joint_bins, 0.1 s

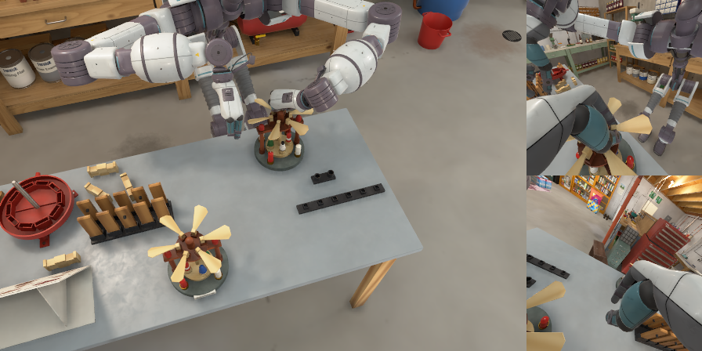R joints 151 57 -97 128 71 -90 85, 655 -204 272, 4 -1 -100, 96 -27 4, 7, tips 21 39 154, 23 78 155, 9 54 93. L joints 133 32 -93 96 142 -88 -48, 578 12 211, -38 22 -90, 50 86 0, 0, tips 23 -46 153, 24 -72 155, 9 -56 79. Torso joints 324. Base. Camera 1475 -479 1299, -50 23 -83, 42 91 0

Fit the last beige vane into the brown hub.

128 128 128 128 128 128 128 14 128 128 128 128 128 128 128 128 128 128 128 128 128 128 128 128 0 128 128 128 128 128 128 128 128 128 128 128 128 128
